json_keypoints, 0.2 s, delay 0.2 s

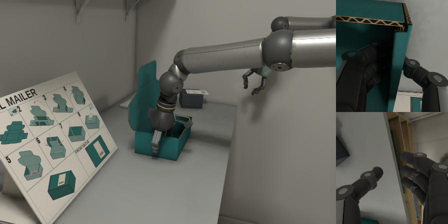R 445 -497 999, 29 -20 -94, -94 15 -32, 27, tips 0 -23 145, 23 21 147, 0 21 146, -23 21 147. L 736 66 885, 15 -6 -99, 1 100 -6, 5, tips 0 16 143, 23 -6 145, 0 -6 145, -23 -6 144. Base. Camera 494 920 1325, 23 -92 -33, -96 -26 7
{"right": {"points": [410.1, -473.1, 1111.5, 466.5, -500.0, 1006.4, 422.7, -493.1, 991.6], "thumb": [0.0, -23.2, 144.8], "index": [23.0, 21.1, 146.8], "middle": [0.0, 21.2, 146.3], "ring": [-23.0, 21.1, 146.7]}, "left": {"points": [717.5, 73.2, 1003.3, 736.0, 78.5, 884.2, 735.8, 54.0, 885.6], "thumb": [0.0, 16.2, 143.1], "index": [23.0, -6.0, 144.7], "middle": [0.0, -6.0, 144.8], "ring": [-23.0, -5.9, 144.2]}, "base": [0.0, 0.0, 0.000]}

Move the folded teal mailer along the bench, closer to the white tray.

{"right": {"points": [410.5, -472.1, 1111.3, 466.8, -499.0, 1006.2, 423.0, -492.1, 991.4], "thumb": [0.0, -22.9, 144.6], "index": [23.0, 21.6, 146.4], "middle": [0.0, 21.5, 146.4], "ring": [-23.0, 21.6, 146.4]}, "left": {"points": [717.5, 73.2, 1002.4, 736.1, 87.2, 882.8, 735.7, 45.3, 885.2], "thumb": [0.0, 30.7, 143.6], "index": [23.0, -12.5, 144.2], "middle": [0.0, -12.5, 144.3], "ring": [-23.0, -12.4, 143.7]}, "base": [0.0, -0.1, 0.000]}
